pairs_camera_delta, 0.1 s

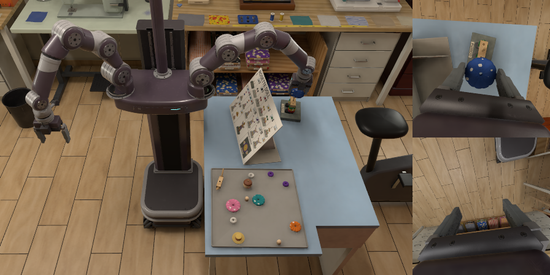R -642 7 1483, -1 66 75, 100 0 2, 94. L 467 -239 1779, 4 39 92, 99 11 -9, 70. Base. Camera 1374, 1 -66 -75

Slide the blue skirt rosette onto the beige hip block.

R: position x=+0 y=+0 z=+0 rotation rx=+0.1 ry=+0.0 rz=+0.0 | L: position x=+3 y=-9 z=+14 rotation rx=+1.0 ry=+0.8 rz=+1.6 grip=-6 | base forward=+0 left=+0 turn_left=+0.0
